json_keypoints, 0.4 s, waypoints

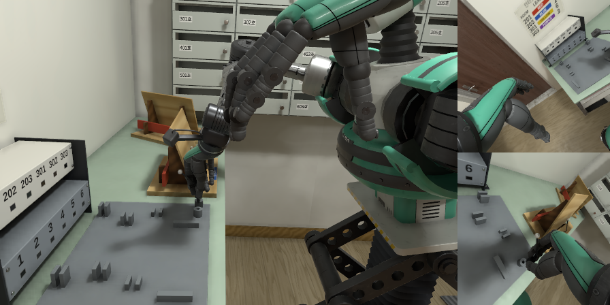R 453 -79 77, -6 0 -100, 51 -86 -3, 7, tips 16 34 124, 21 57 125, 4 56 126, -13 50 122, -27 52 109. L 316 344 355, -1 0 -100, -100 -1 1, 96, tips 15 12 123, 21 -106 124, 4 -106 125, -13 -107 122, -28 -104 102. Base. Camera 382 631 423, 0 -95 -32, -100 -2 5
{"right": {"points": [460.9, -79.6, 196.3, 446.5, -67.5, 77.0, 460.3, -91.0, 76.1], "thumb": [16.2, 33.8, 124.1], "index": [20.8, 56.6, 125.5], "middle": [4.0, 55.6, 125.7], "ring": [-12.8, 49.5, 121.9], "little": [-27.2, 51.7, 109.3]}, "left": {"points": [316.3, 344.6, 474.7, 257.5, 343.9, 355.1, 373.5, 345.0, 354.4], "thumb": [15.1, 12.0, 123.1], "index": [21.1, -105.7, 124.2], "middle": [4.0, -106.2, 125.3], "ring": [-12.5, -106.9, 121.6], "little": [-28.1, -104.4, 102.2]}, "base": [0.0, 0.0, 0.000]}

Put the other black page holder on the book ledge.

{"right": {"points": [460.4, -158.0, 255.5, 449.0, -149.2, 135.9, 459.5, -166.2, 135.4], "thumb": [15.2, 45.8, 120.1], "index": [20.2, 49.0, 122.7], "middle": [4.5, 49.5, 122.9], "ring": [-12.7, 49.5, 121.9], "little": [-27.9, 52.5, 109.3]}, "left": {"points": [316.2, 344.5, 474.8, 257.5, 343.8, 355.2, 373.4, 344.9, 354.5]}, "base": [0.1, 0.0, 0.000]}
